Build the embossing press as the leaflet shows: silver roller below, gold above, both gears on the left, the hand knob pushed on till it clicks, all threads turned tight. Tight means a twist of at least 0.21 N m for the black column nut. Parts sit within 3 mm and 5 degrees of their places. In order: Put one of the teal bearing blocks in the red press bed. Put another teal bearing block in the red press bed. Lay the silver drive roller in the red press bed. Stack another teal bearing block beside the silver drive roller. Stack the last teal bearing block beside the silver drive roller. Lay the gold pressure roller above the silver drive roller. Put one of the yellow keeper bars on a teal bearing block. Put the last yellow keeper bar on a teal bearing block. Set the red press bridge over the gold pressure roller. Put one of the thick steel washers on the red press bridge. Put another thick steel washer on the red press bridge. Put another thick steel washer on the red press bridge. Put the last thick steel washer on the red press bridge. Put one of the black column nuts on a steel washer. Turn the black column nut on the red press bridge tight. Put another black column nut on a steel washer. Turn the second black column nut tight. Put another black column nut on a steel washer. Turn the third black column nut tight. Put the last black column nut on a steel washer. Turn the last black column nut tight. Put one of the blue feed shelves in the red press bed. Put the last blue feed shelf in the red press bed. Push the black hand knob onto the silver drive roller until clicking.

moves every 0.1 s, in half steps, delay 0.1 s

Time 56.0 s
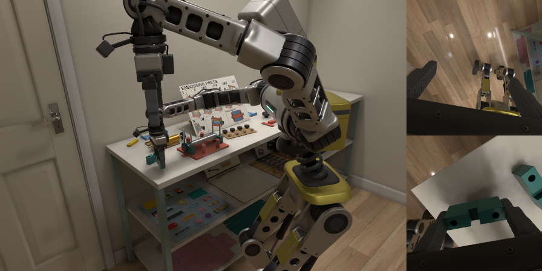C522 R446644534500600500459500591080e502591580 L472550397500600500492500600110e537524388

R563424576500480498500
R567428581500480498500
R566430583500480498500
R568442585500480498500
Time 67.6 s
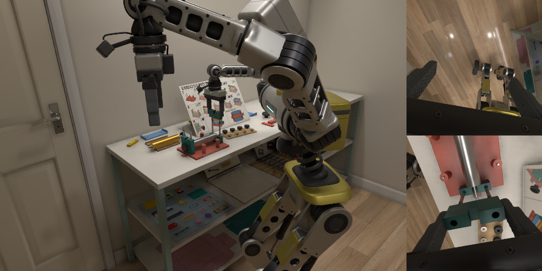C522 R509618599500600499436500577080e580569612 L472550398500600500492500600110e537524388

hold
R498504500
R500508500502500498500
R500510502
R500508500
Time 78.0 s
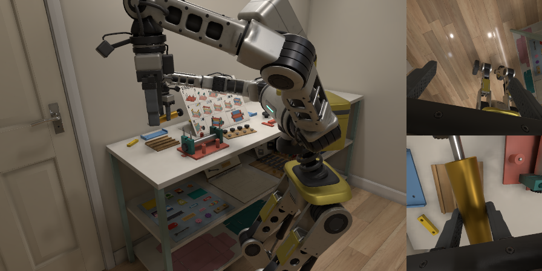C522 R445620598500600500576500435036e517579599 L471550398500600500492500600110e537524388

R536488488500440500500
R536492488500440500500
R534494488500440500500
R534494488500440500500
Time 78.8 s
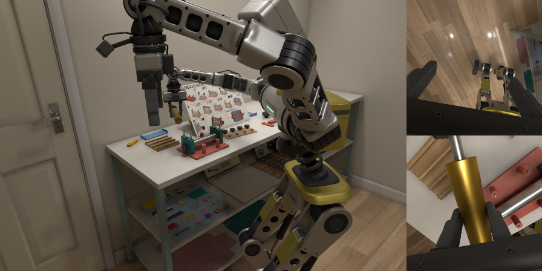C522 R461616593500600500596500529036e530578607 L471550398500600500492500600110e537524388

R529494492500440500500
R529494490500440500500
R529494490500440500500
R529492490500440498500
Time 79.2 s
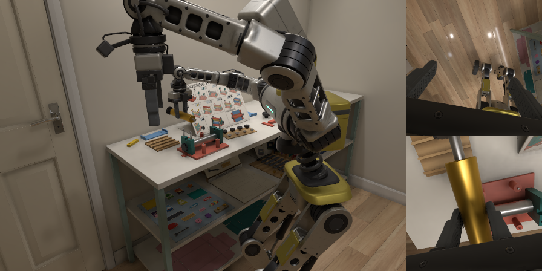C522 R468616591499600500573500569036e536577609 L471550398500600500492500600110e537524388

R529492490500440498500
R531494490500440500500
R533494490500438500500
R533492490500438500500
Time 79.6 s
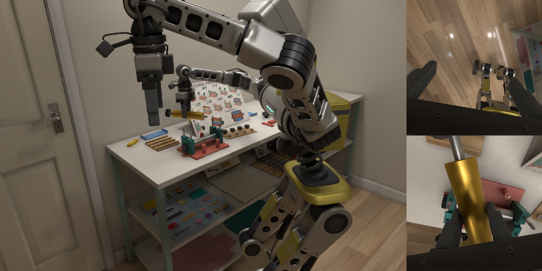C522 R473615589500600500539500592036e541577611 L471550398500600500492500600110e537524388

R532492488500440500500
R534494488498440500500
R536496488498440500500
R538498489500440500500
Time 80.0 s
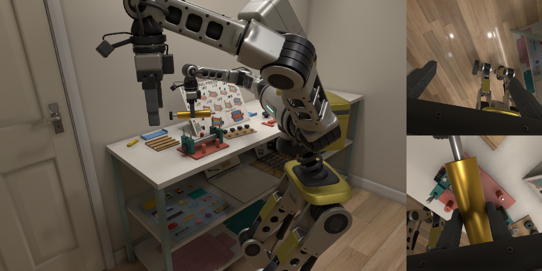C522 R482614586500600500487500599036e547576613 L471550398500600500492500600110e537524388

R536510488500440500500
R529524490500444500500
R517532494500460498500
R506530499500478500500
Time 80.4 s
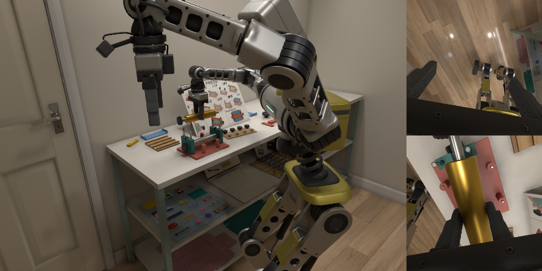C522 R489617584500600500444500583036e554574614 L472550398500600500492500600110e537524388

R500518500500490500500
R500504500
hold
hold
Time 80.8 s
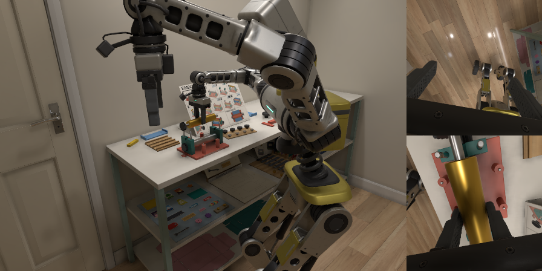C522 R490622584500600500436500577036e555574614 L472550398500600500492500600110e537524388

R502512500
R502530498
R500538498
R500538498
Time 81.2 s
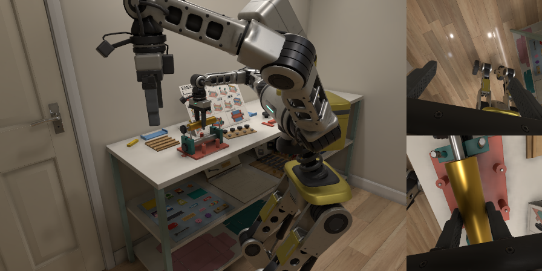C522 R490627584500600500436500577036e555574614 L472550398500600500492500600110e537524388

R500530498
R502518500
R500512500
R500512500
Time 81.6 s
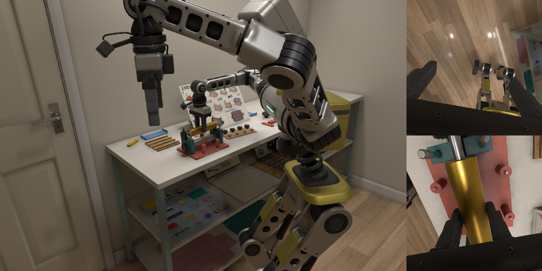C522 R490633584500600500436500577036e555574614 L472550398500600500492500600110e537524388

R500508500
hold
hold
hold
R500504500
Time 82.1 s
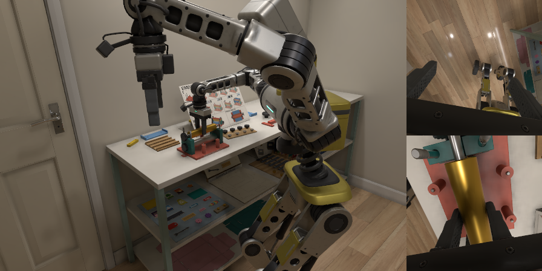C522 R490635584500600500436500577036e555574614 L472550398500600500492500600110e537524388

R500514500
R500516498
R500514498
hold
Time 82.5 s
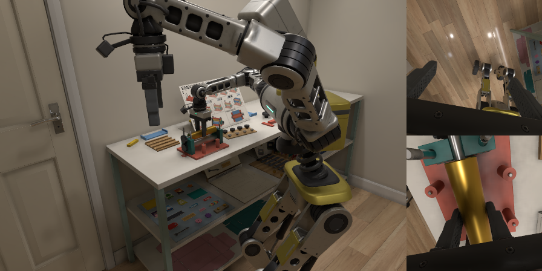C522 R490638584500600500436500577036e555575614 L472550398500600500492500600110e537524388

R502500500
hold
hold
R500502500500502500510
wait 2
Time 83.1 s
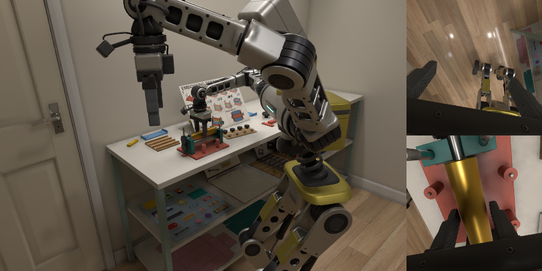C522 R490639584500600500436500577046e555575614 L472550398500600500492500600110e537524388

hold
R502488500
R502468500
R500444500
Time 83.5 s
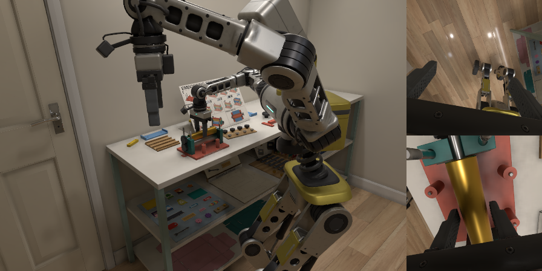C522 R490638584500600500437500577046e555575614 L472550398500600500492500600110e537524388

R500420500
R500420500500500500540
R500442500500500500540
R500468500500500500540
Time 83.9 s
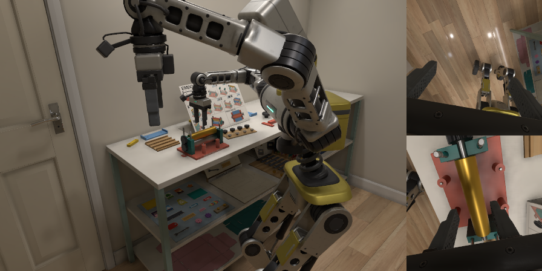C522 R490622584500600500437500577065e556574614 L472550398500600500492500600110e537524388

R500488500500500500520
hold
hold
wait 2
B504500504
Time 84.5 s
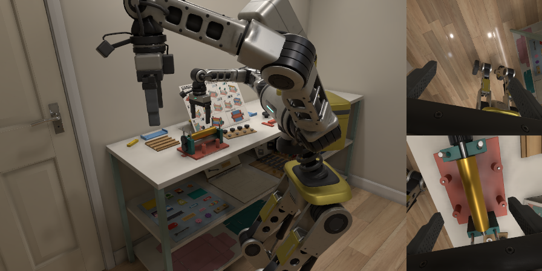C522 R490619584499600500437500577100e555574614 L472550398500600500492500600110e537524388

B513500516
B526501533
R495502495 L497504496 B537502549
R495502495500498498500 B545502560
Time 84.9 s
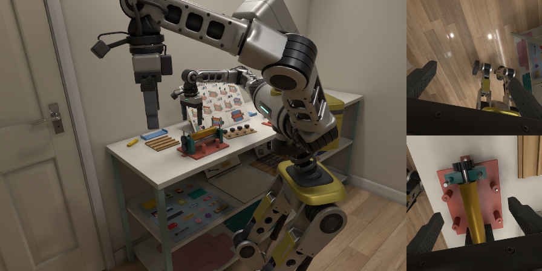C522 R476619577499600500431500573100e543574612 L471549390500600500485500599110e536524386

B549503565
B549503564
B544502557
B535501546
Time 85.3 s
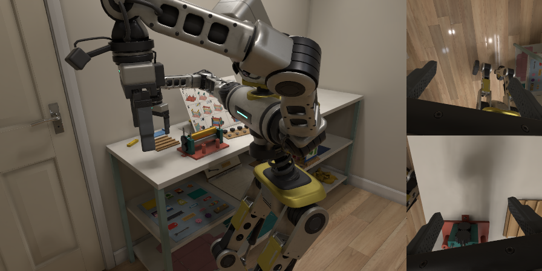C522 R439619550500600500418500557100e498574599 L470550366500600500466500594110e536524375

B524501532
B511501515
R504498502 L501498504
R503498504 L501496504
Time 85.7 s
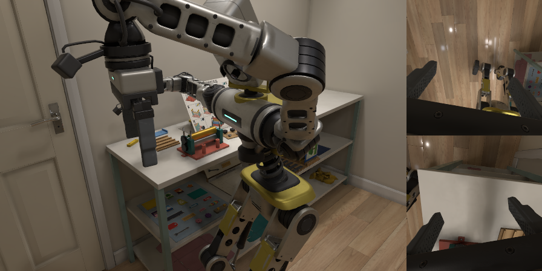C522 R425619537500600500414500550100e476574588 L471550356500600500459500591110e536524370

L500498502
hold
hold
hold
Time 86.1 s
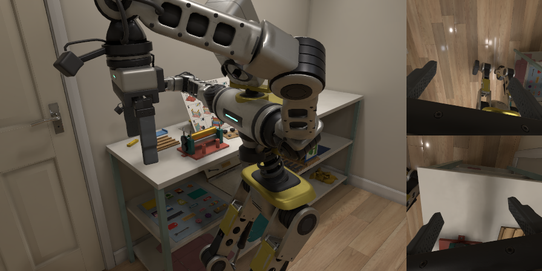C522 R426619538500600500414500551100e477574589 L471550357500600500459500591110e536524370

R502498518
R501496540502502498500
R502494569506502497500
R503492591509504495500
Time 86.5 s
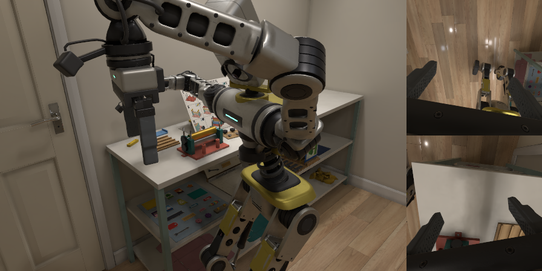C522 R426619545501600501414500551100e479573590 L471550357500600500459500591110e536524370

R503488607511504493500
R504488615513504492500
R506488618513506492500
R506488618513506492500
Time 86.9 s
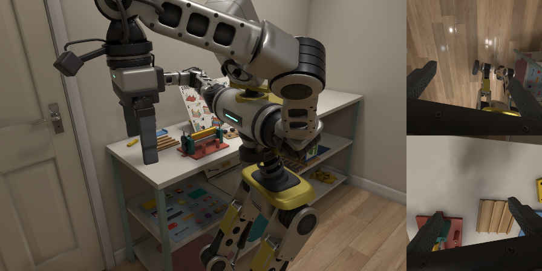C522 R427616569506599509416500554100e488569593 L471550357500600500459500591110e536524370

R504488617515506492500e514500504
R504488615515506490500
R504488615515506492500
R504488615513506492500
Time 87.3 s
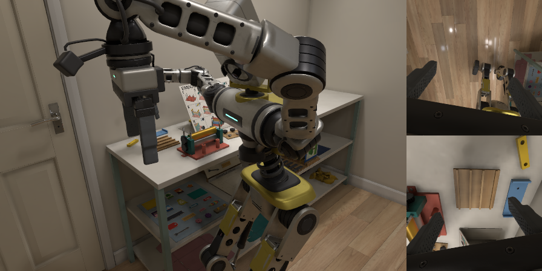C522 R427613594514597519419500558100e491568594 L471550357500600500459500591110e536524370

R504488611511504491500
R502490599511504493500
R501492575508502497500
R500494548506500499500
